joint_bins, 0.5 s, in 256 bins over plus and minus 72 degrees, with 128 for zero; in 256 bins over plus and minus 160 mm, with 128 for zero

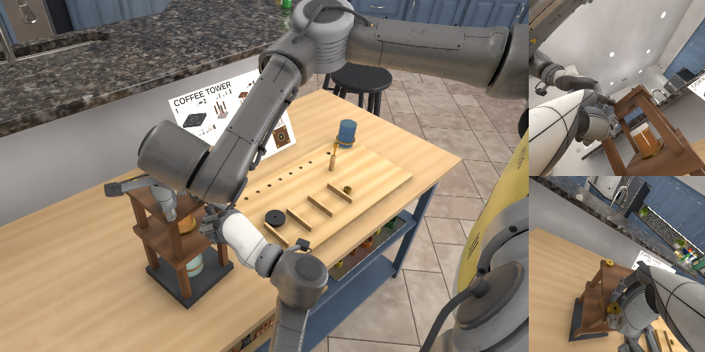R joints 95 9 -90 90 66 -99 137, 605 145 320, 0 0 -100, 81 -59 0, 18, tips 16 34 133, 27 69 135, 6 68 133, -11 43 67. L joints 18 30 -65 105 -71 -73 98, 569 93 251, 87 6 -49, -49 -4 -87, 0, tips 27 -85 102, 32 -119 131, 5 -44 70, -11 -40 63. Torso joints 866. Base. Camera 186 463 836, 42 -64 -65, -83 -56 2

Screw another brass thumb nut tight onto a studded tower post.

127 156 118 152 100 195 47 66 127 126 129 127 130 129 129 132 130 128 128 132 128 128 128 129 128 128 128 0 128 128 128 128 128 127 128 128 128 128 128 128 126 128 128 128
